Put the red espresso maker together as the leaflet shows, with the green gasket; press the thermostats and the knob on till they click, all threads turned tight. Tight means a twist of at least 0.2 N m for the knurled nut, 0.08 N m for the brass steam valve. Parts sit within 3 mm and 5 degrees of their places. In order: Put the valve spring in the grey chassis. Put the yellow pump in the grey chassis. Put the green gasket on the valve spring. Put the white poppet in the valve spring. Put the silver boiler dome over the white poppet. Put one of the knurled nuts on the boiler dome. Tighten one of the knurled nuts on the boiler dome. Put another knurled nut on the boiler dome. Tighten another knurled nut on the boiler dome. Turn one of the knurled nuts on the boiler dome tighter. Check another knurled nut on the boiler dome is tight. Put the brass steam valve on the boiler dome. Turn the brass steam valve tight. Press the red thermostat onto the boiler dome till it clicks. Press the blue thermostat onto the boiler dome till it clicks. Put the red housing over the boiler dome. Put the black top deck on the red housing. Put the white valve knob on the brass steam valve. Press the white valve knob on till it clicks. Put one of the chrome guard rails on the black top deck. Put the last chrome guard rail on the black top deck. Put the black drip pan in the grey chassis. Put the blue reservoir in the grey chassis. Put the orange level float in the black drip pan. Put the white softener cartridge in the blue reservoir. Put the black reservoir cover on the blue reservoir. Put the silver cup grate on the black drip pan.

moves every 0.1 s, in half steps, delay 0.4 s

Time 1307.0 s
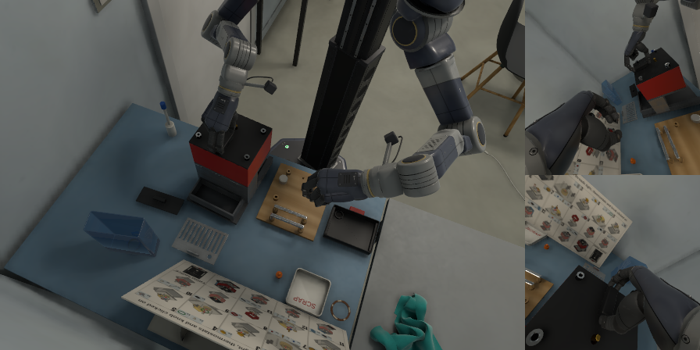C561 R483699388498600493454493412056t515511624i525581625m507581625r490543556l478542550e476684483 L541683339474597504595526485020t515470624i523436625m506436626r490460566l479461559e633672374

R500502500
R503502505
hold
hold
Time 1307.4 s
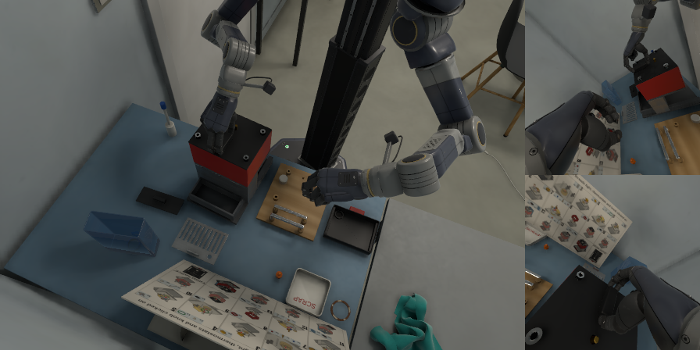C561 R483699387498600493454493412055t515511624i525581625m507581625r490543556l478542550e475684482 L541683340474597504595526485020t515470624i523436625m506436626r490460566l479461559e633672374

hold
R502504503
hold
hold
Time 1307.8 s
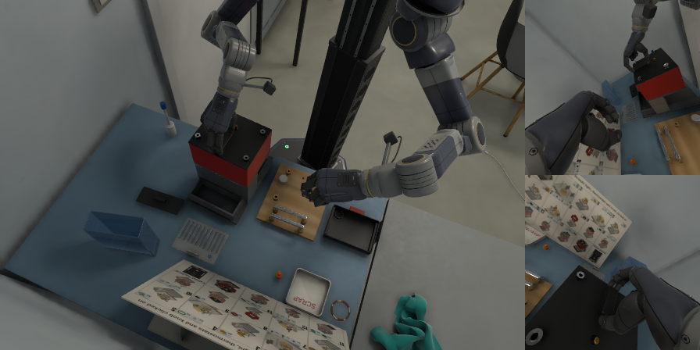C561 R483699387498600493453493412055t515511624i525581625m507581625r490543556l478542550e476684483 L541683339474597504595526485020t515470624i523436625m506436626r490460566l479461559e633672374

R499498503
hold
hold
hold
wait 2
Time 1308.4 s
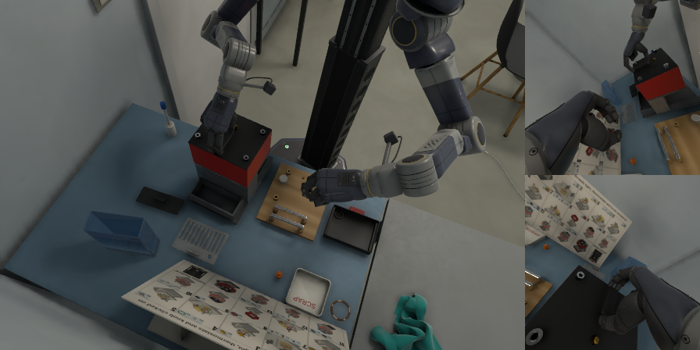C561 R483699387498600493453493412055t515511624i525581625m507581625r490543556l478542550e476684482 L541683339474597504595526485020t515470624i523436625m506436626r490460566l479461559e633672374

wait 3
Rt501516498i499492499m499493499
Rt501500500i500499500m500499500
Rt500498500i500502500m500501500
Rt500498500i500503500m500503500
Rt500497500i500504500m500504500
Rt500493500i500507500m500508500r500499502l500499501
Rt500495500i499505500m500505500r500497503l500498505
Rt500498500r500498506l500499504
Rr500499504l501498504
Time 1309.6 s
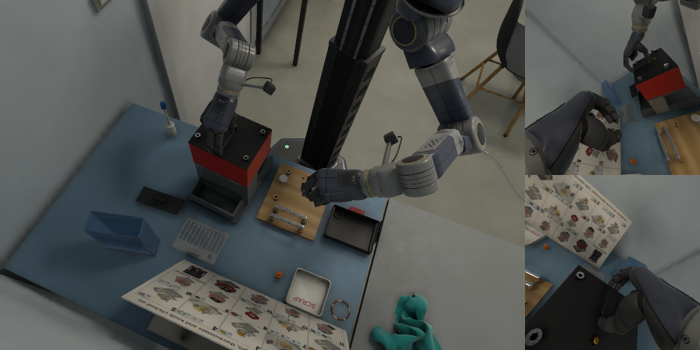C561 R483699387498600493453493412063t515507624i525585625m507585625r490543556l478542550e476684482 L541683339474597504595526485020t515470624i523436625m506436626r490460566l479461559e633672374

Rt500501500l501499504
R502500503r500500502l501499504
R502504503r500500502
R502500503r500500502
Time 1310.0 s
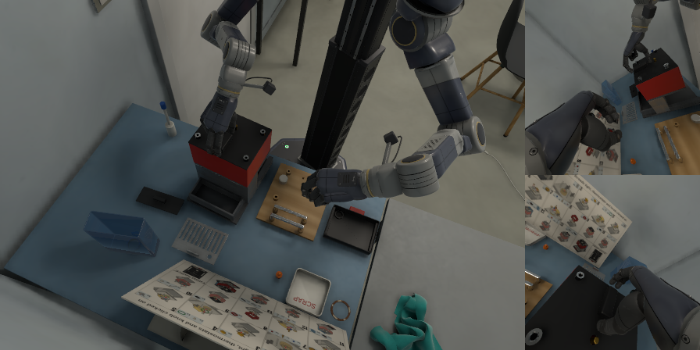C561 R483699387498600493453493412071t515503624i524589625m507589625r490540561l478540555e476684482 L541683339474597504595526485020t515470624i523436625m506436626r490460566l479461559e633672374

R502488503r500500502l500500501
R501476502r500500502
R499468503r500500502
R499468503
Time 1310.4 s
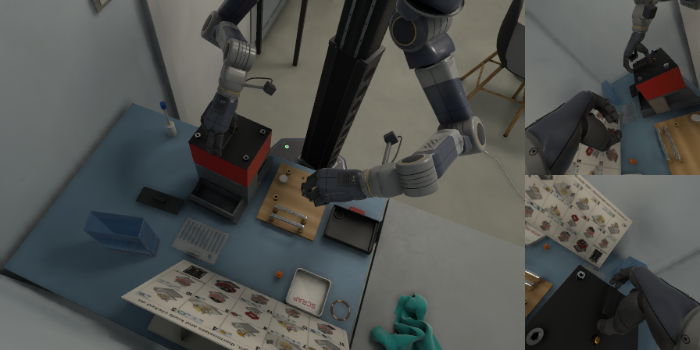C561 R483699388498600493453493412071t515504624i524589625m507589625r490541563l479539559e476684483 L541683339474597504595526485020t515470624i523436625m506436626r490460566l479461559e633672374

R499474503
R502484503
hold
R499498503
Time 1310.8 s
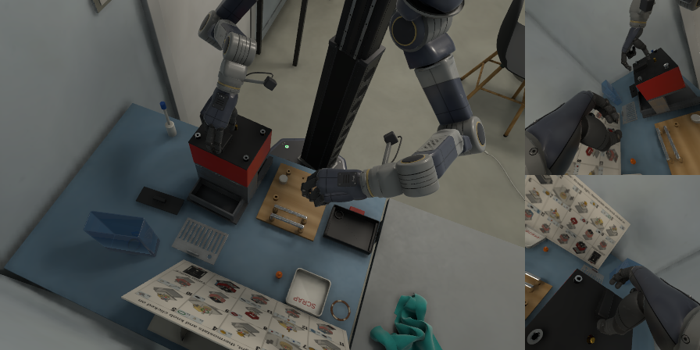C561 R483694388498600493453493412071t515504624i524589625m507589625r490540565l479539559e474682480 L541683339474597504595526485020t515470624i523436625m506436626r490460566l479461559e633672374

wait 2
R488482519498500501500 L511506519499506498500t500509500i500491500m500491500
R474464535497498502500 L521518537498512497500t500511500i500490500m500490500
R459456553495498503500e488496544 L530536552499516494500t500509500
R446454567493498504500e490498559 L537554562498520492500
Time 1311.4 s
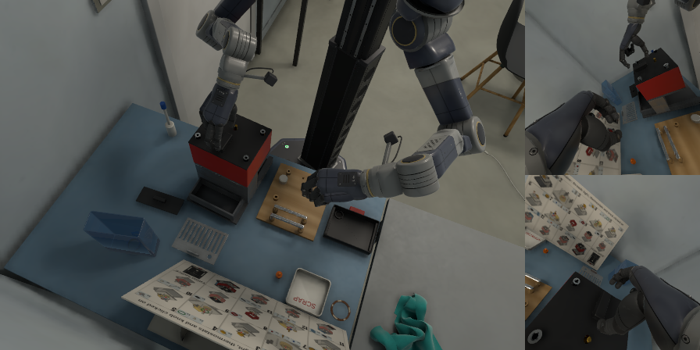C561 R483692388498600493453493412071t515504624i524589625m507589625r490540566l479539559e473681479 L541683339474597504595526485020t515470624i523436625m506436626r490460566l479461559e633672374

R440456573493496504500e497502564 L539562565498522492500
R439458571493496504500e501502562 L536566567498524492500
R441458570493498504500e503498558 L528568565498524492500
R441458570493498504500e507496556 L519570563498524492500
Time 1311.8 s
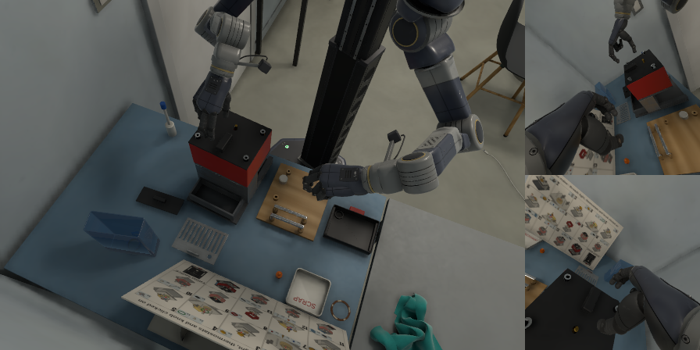C561 R476684396496599490455489412071t515504624i524589625m507589625r490540566l479539559e471681488 L547689348478597506594522475039t515480624i523426625m506426626r490460566l479461559e636676383

R441458570493498504500e506492554 L506572563496524493500
R442458572493496504500e504490548 L493574564496522493500e495514528
R442458572495496503500 L476574559495522491500
R444460567495498503500 L463572556495524491500
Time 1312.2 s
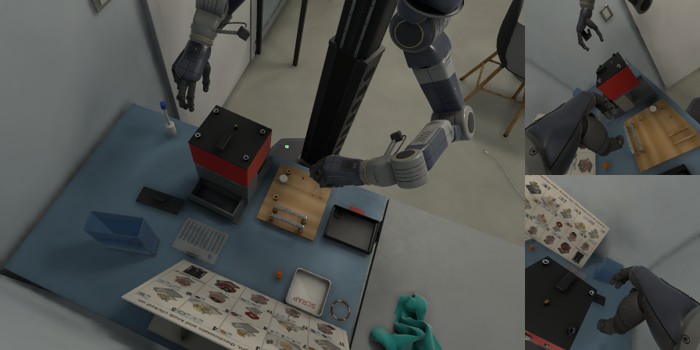C561 R461673413493598483457482411071t515504624i524589625m507589625r490540566l479539559e472681502 L554707364486599507588516456040t515481624i523426625m506426626r490460566l479461559e637682395

R454466553495498503500 L451568551496524493500
R467476539497498502500 L446566547494522494500
R484486521498500501500 L442566544494522494500
L443566542495522496500
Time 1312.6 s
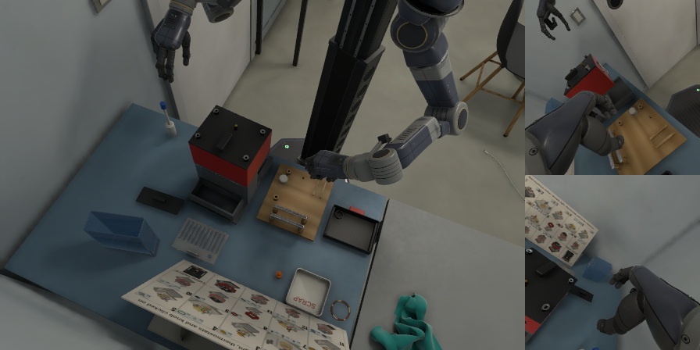C561 R447664428490597478460476411071t515504624i524589625m507589625r490540566l479539559e473679512 L549724377493600505580509440040t515481624i523426625m506426626r490460566l479461559e634685398

L450562538494520497500
R503500501 L462556531494518497500
L480542518
L494526506
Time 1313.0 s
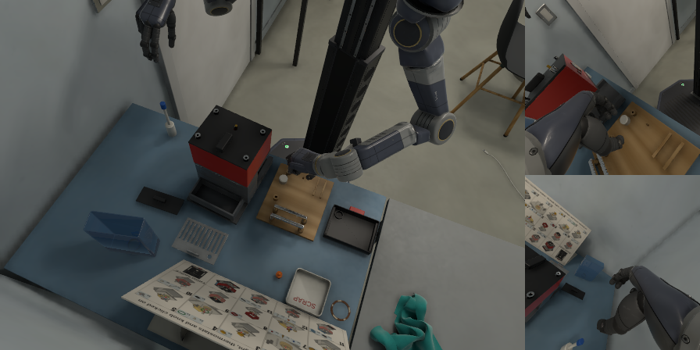C561 R443661433490597476461474412071t515504624i524589625m507589625r490540566l479539559e473678515 L537739387499600503568503427040t515481624i523426625m506426626r490460566l479461559e623689393

L503512501
hold
hold
hold
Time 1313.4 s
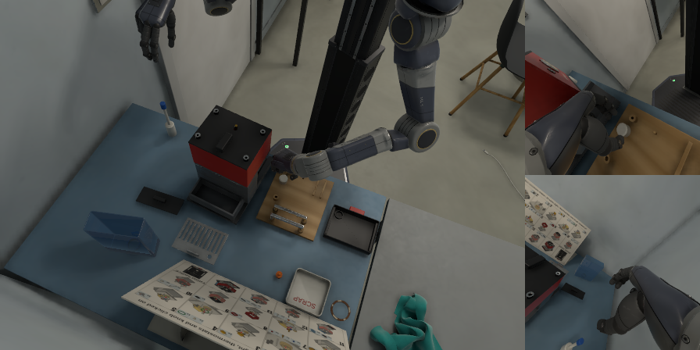C561 R443661433490597476461474412071t515504624i524589625m507589625r490540566l479539559e473678515 L531749391501600500562500422040t515481624i523426625m506426626r490460566l479461559e616691392

L500500500
hold
hold
hold
hold
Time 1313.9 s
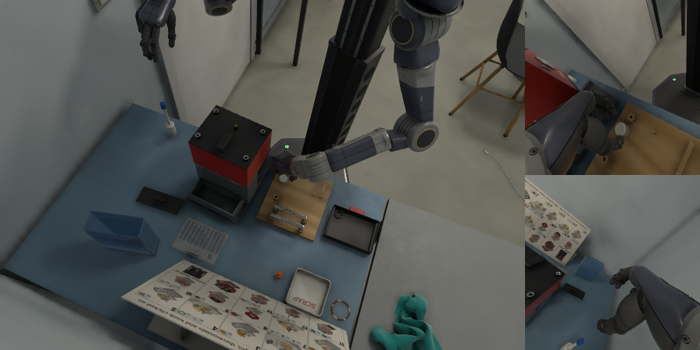C561 R443661433490597476461474412071t515504624i524589625m507589625r490540566l479539559e473678515 L531749391500600500562500422040t515481624i523426625m506426626r490460566l479461559e616691392

hold
R504498500
L503500498
hold
L503498501
hold
L501500502500502500500
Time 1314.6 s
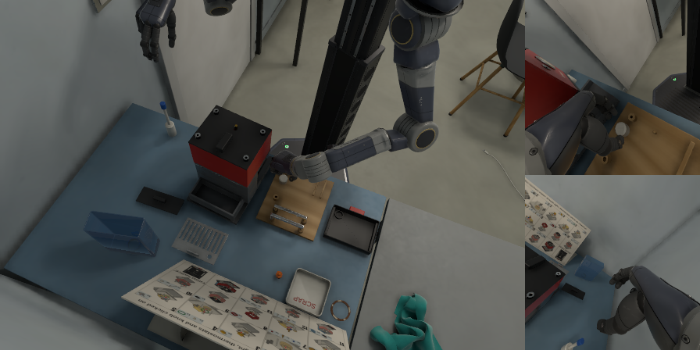C561 R443661433490597476461474412071t515504624i524589625m507589625r490540566l479539559e473678514 L531749390500600500562500422040t515481624i523426625m506426626r490460566l479461559e616691392

L500510500
L499520498500504500500
L497530499
L497534499499502503500
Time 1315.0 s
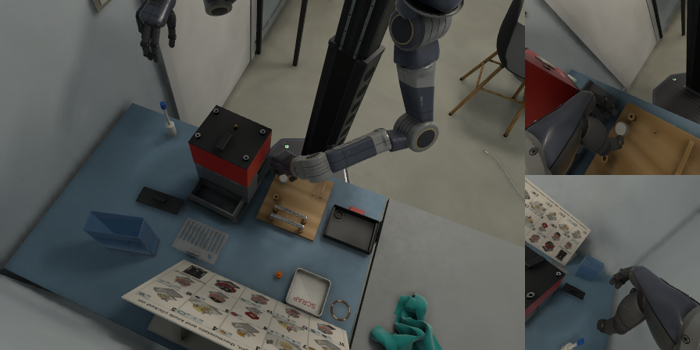C561 R443661433490597476461474412071t515504624i524589625m507589625r490540566l479539559e473678514 L531750391500600500562500421040t515481624i523426625m506426626r490460566l479461559e616691392

L500528500
L503520501
L503510501500500500500
hold
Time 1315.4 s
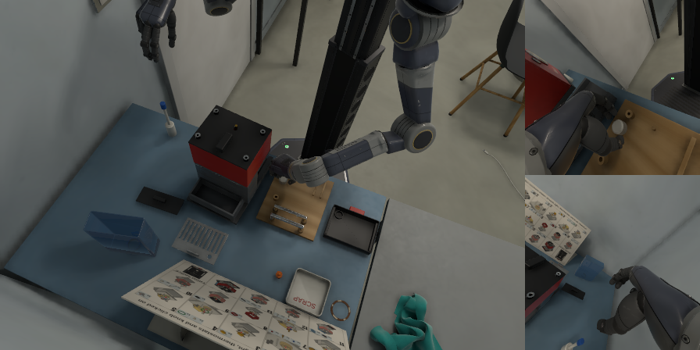C561 R443661433490597476461474412071t515504624i524589625m507589625r490540566l479539559e473678514 L530756390500600500560500420040t515481624i523426625m506426626r490460566l479461559e614692392

hold
hold
hold
Lt500494500i500504500m500506500
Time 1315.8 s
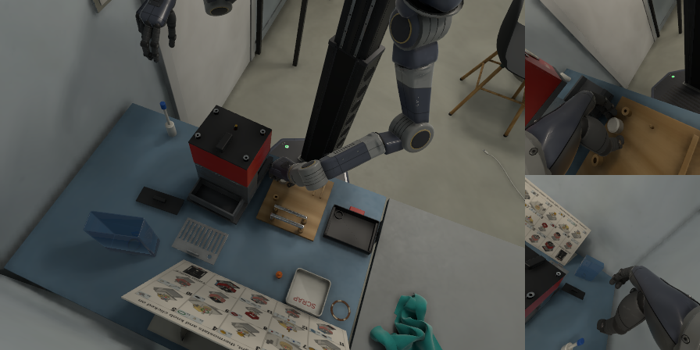C561 R443661433490597476461474412071t515504624i524589625m507589625r490540566l479539559e473678515 L530759390500600500560500420040t515481624i523426625m506426626r490460566l479461559e614692393

hold
Li500504500m500506500
Lt500496500i500504500m500506500
Lt500496500i500504500m500506500
Li500504500m500503499
Lt500501500i500504500m500500499
Li500504500
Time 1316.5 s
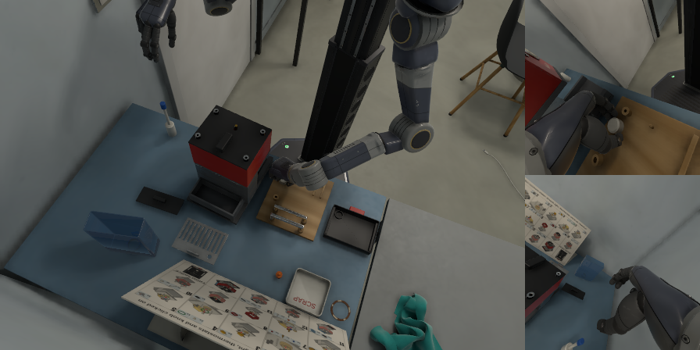C561 R443661433490597476461474412071t515504624i524589625m507589625r490540566l479539559e473678514 L530758390500600500560500420028t515475624i523431625m506433626r490460566l479461559e614692393

Lt500499500i501500500m500501500
Lt501489498i500502499m500505499r500500499l500500499
Lt502481495i499505498m500508497r500500497l501500497
Li499507498
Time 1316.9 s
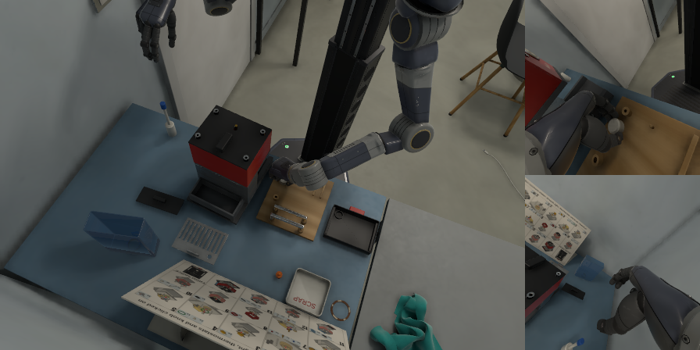C561 R443661433490597476461474412071t515504624i524589625m507589625r490540566l479539559e473678514 L530758390500600500560500420026t515475625i523435625m506433625r490460566l479461559e614692392

Li499508498m499509497r500500497
Lr500500497l500500498
Lt501484496i499509498r500500497l500500498
Lr500500497l500500498
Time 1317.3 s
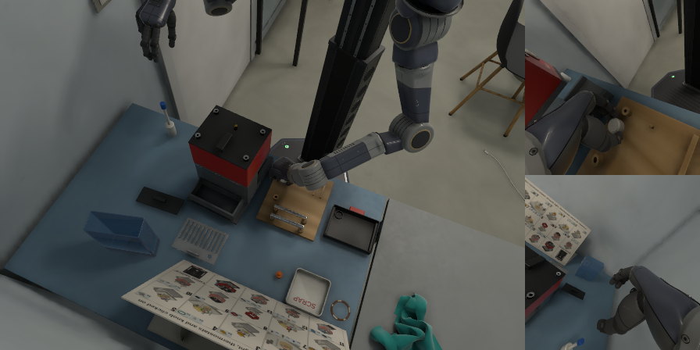C561 R443661433490597476461474412071t515504624i524589625m507589625r490540566l479539559e473678514 L530758390500600500560500420023t515472624i524435625m506434625r490460565l479461558e614692392

Lt501483495m500509496r500500497l501499498
L503486501m500510496l500499498
L503460501t501482494r500499497l500499498
L502434499t501481494i498509497l500499498
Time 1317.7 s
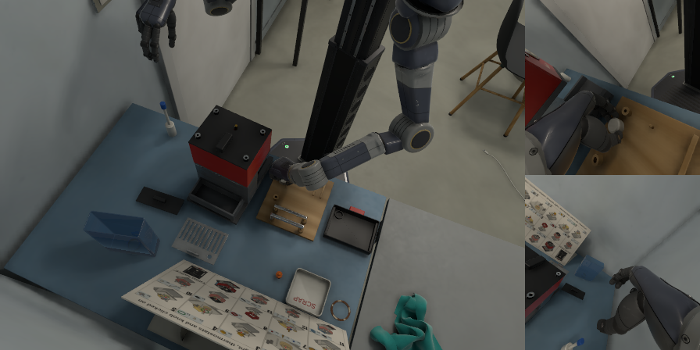C561 R443661433490597476461474412071t515504624i524589625m507589625r490540566l479539559e473678514 L530758390500600500560500420022t516472624i524436625m506435625r490460561l479460555e614692393

L501412502
L501398502t501479494i498510497m500510496r499499499l500499499
L503394501t501478493m500511496
L504396502500498500500r499499499
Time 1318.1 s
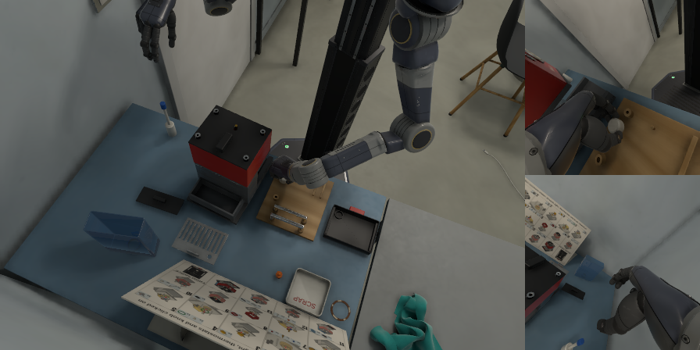C561 R443661433490597476461474412071t515504624i524589625m507589625r490540566l479539559e473678514 L530752390499600500560500420022t516472624i524436625m506435625r490459558l479459552e615691392

L501396502500494500500r500498499
L501396502502486499500
L501396502502476499500e495484471
L501396502500470500500e496482468
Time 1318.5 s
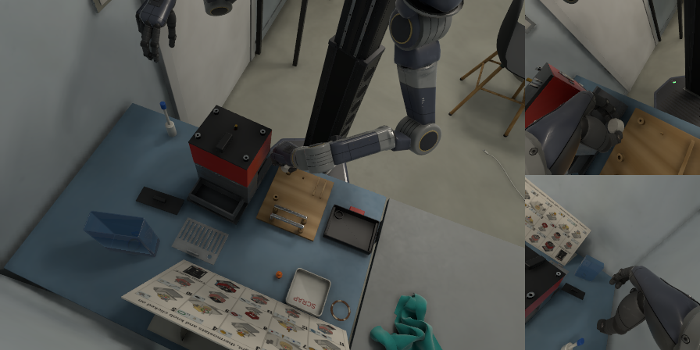C561 R443661433490597476461474412071t515504624i524589625m507589625r490540566l479539559e473678514 L530730390499600500560500420022t515472624i524436625m506435625r490459557l478458551e617689387

L503396501500470500500
L501396502502470499500
L497396502502468499500
L489396504500468500500
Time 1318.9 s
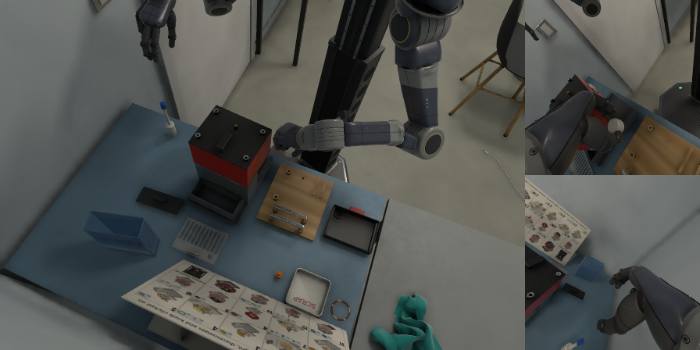C561 R443661433490597476461474412071t515504624i524589625m507589625r490540566l479539559e473678514 L530707390499600500571500429022t515472624i524436625m506435625r490457556l478458551e616685380

L479400507500468500500e450438425
L458428515500470500500
L430474523501470502500
L415514528501468502500
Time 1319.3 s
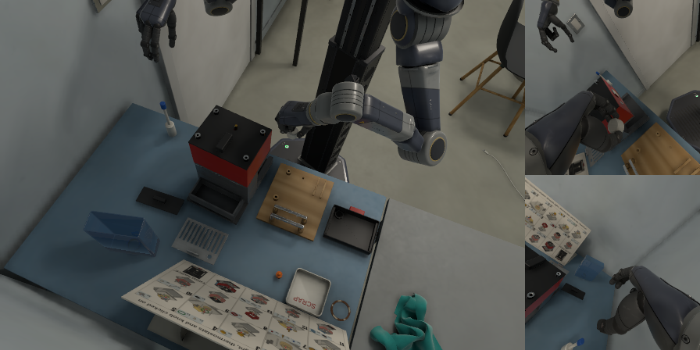C561 R443661433490597476461474412071t515504624i524589625m507589625r490540566l479539559e473678514 L529681390500600499587500451022t515472624i524436625m506435625r490457556l478458551e609678368

L413538529500468500500
L413548529500468500500
L415552528499470503500
L423554526499472503500
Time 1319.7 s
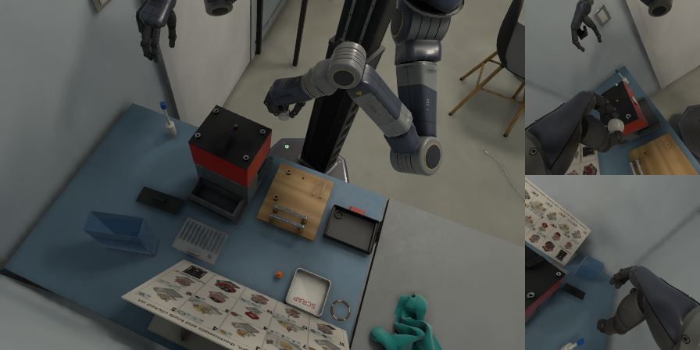C561 R443661433490597476461474412071t515504624i524589625m507589625r490540566l479539559e473678514 L518672394500600500595500470022t515472624i524436625m506435625r490457556l478458551e594670359

L437558519499474503500e462514522
L459552512498480501500
L485538506
L499522503
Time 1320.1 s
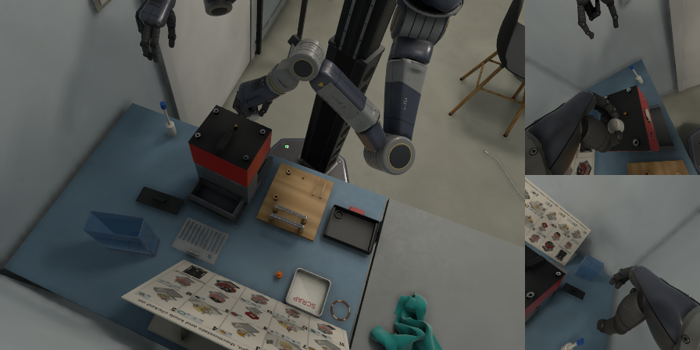C561 R443661433490597476461474412071t515504624i524589625m507589625r490540566l479539559e473678515 L497684400501600500600499496022t515472624i524436625m506435625r490457556l478458551e580672363

L503508498
L503502498501500502500
hold
hold
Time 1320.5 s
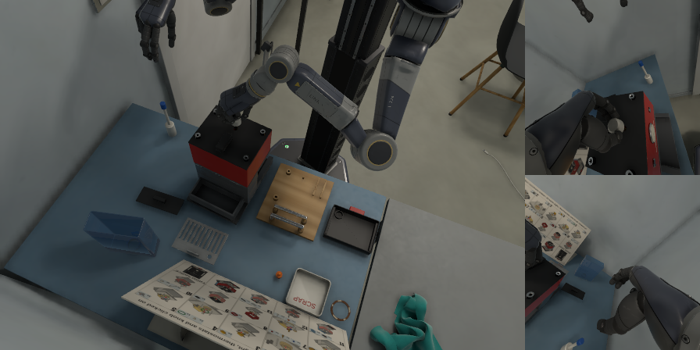C561 R443661433490597476461474412071t515504624i524589625m507589625r490540566l479539559e473678515 L491693402501600499600499504022t515472624i524436625m506435625r490457556l478458551e578675366

hold
hold
L501502502
L501506502498500501500
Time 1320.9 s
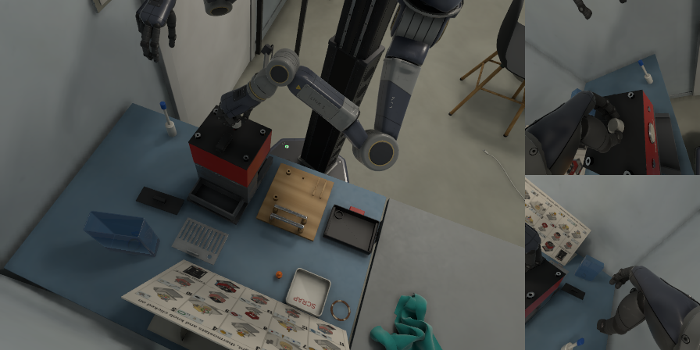C561 R443661433490597476461474412071t515504624i524589625m507589625r490540566l479539559e473678515 L491693402500600500600500504022t515472624i524436625m506435625r490457556l478458551e578675366

L501508502t500478493m500512495
L500508500
L502508499
L503508501
L503512501
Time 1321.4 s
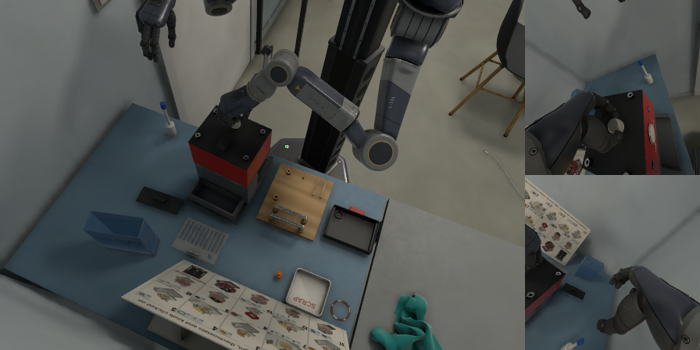C561 R443661433490597476461474412071t515504624i524589625m507589625r490540566l479539559e473678515 L490695402499600499600501504022t515472624i524436625m506435625r490457556l478458551e579676367

L502498499
hold
L503500501
hold
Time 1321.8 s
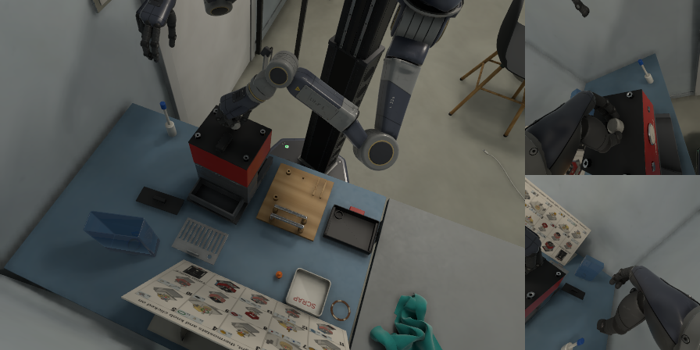C561 R443661433490597476461474412071t515504624i524589625m507589625r490540566l479539559e473678515 L490695402499600499600501504022t514472624i524436625m506435625r490457556l478458551e579676367

hold
Lt503478493i498511496
hold
L504498500
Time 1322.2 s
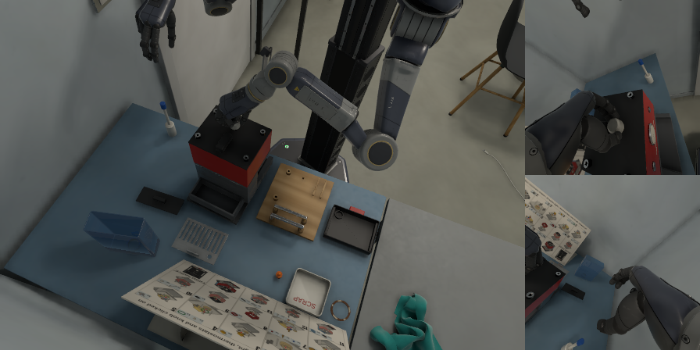C561 R443661433490597476461474412071t515504624i524589625m507589625r490540566l479539559e473678515 L490695402499600499600501504022t514472624i524436625m506435625r490457556l478458551e579676367

L504496500
L503498501501500497500
L504502502
L504506502
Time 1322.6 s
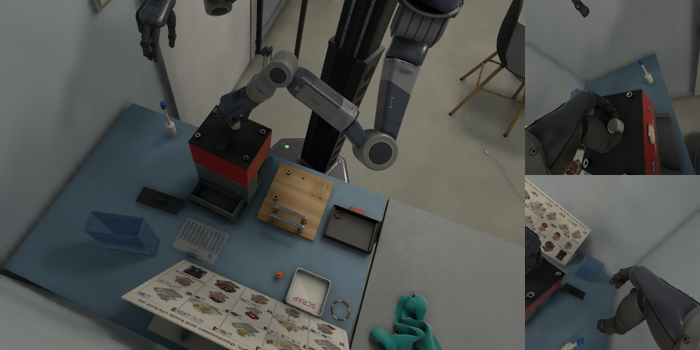C561 R443661433490597476461474412071t515504624i524589625m507589625r490540566l479539559e473678515 L490695402500600499600500504022t514472624i524436625m506435625r490457556l478458551e579676367

L503508501
L503508501
L503510501
L503510501
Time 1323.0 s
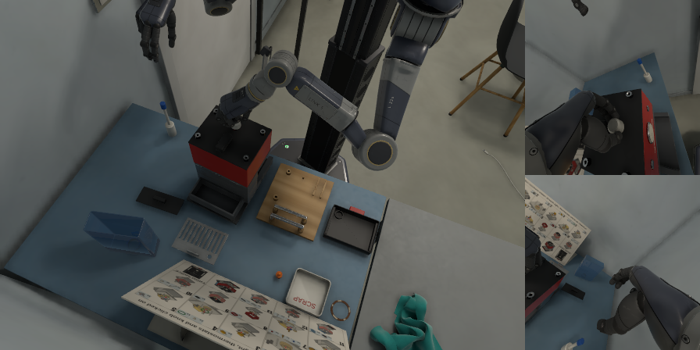C561 R443661433490597476461474412071t515504624i524589625m507589625r490540566l479539559e473678515 L491696402501600499600499504022t514472624i524436625m506435625r490457556l478458551e578676367

L503506501
hold
hold
hold
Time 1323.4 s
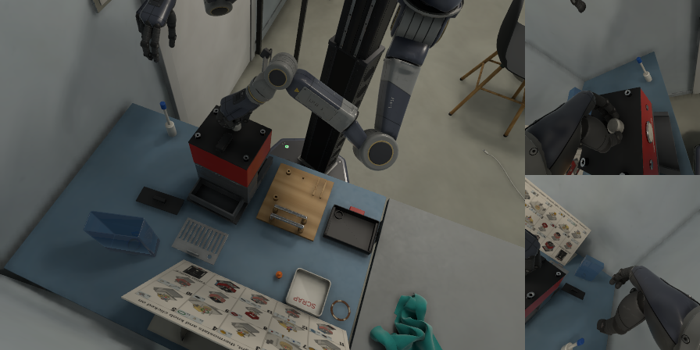C561 R443661433490597476461474412071t515504624i524589625m507589625r490540566l479539559e473678515 L491698402501600499600499504022t514472624i524436625m506435625r490457556l478458551e579677368

hold
hold
Lt501488497i499505499m500506498
Lt499500500i500501500m500501500
Lt500502500i500499500m500499500
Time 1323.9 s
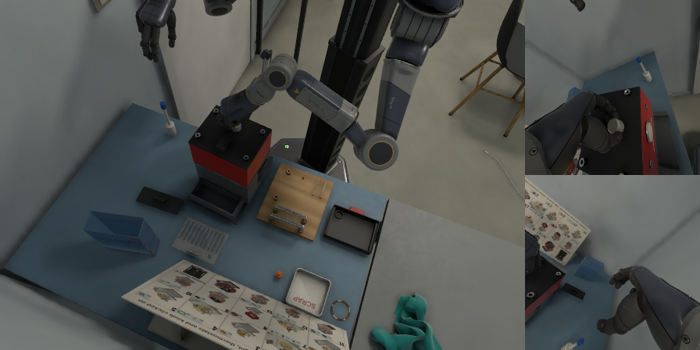C561 R443661433490597476461474412071t515504624i524589625m507589625r490540566l479539559e473678515 L491698402501600499600499504022t514473624i524436625m506435625r490457556l478458551e580677368

Lt500502500i500497500m500497500
Lt501503500i500496500m500496500
Lt501505500i500494500m500494500r500501502l500501501
Lt501504500i500495500r500500504l500500503
Lt501502500r500501504l500501504
Lr500502506
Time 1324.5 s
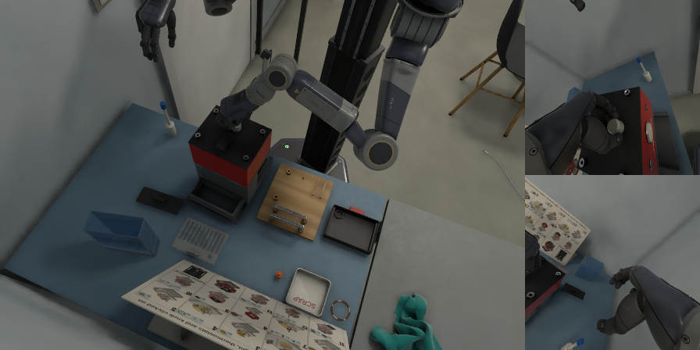C561 R443661433490597476461474412071t515504624i524589625m507589625r490540566l479539559e473678515 L491698402501600499600499504027t514475624i524434625m506433625r490457556l478458551e580677368

Li500499500r500502505l501502505
Lr500501504
hold
Lr500500502l500500502
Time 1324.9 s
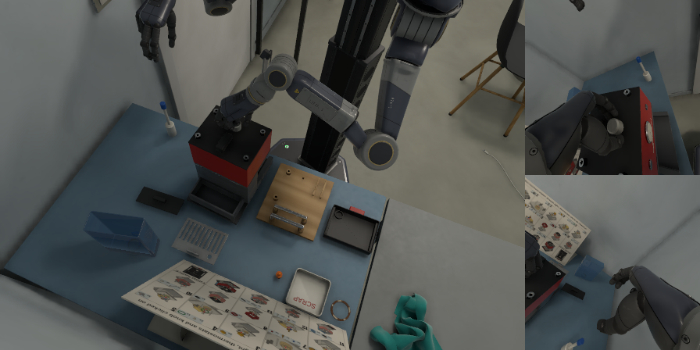C561 R443661433490597476461474412071t515504624i524589625m507589625r490540566l479539559e473678515 L491698402501600499600499504036t515479624i524429625m506427625r490458561l478459555e580677368

hold
hold
L503488501
L503476501
L502474499
